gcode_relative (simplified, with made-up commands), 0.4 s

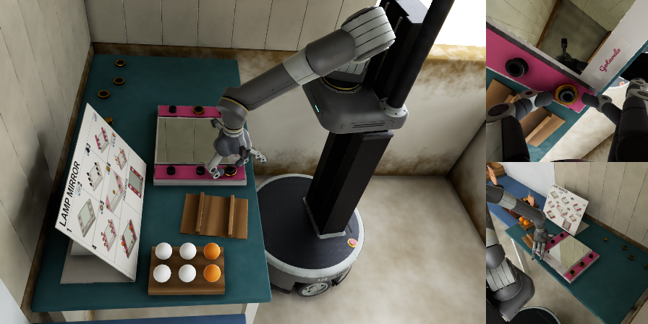R 461 172 884, -3 0 -100, -92 -38 3, 48, tips 0 -36 158, 30 115 165, 0 35 160, -30 118 162. Base. Camera 731 1059 1923, -23 -64 -73, -97 22 11

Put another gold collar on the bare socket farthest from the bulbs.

G91 G1 X0.1 Y0.1 Z7.6 A0.0 B0.0 C0.0 S48.3
M100 (index) 0.0 5.6 -5.0
M100 (ring) 0.0 1.1 -1.3
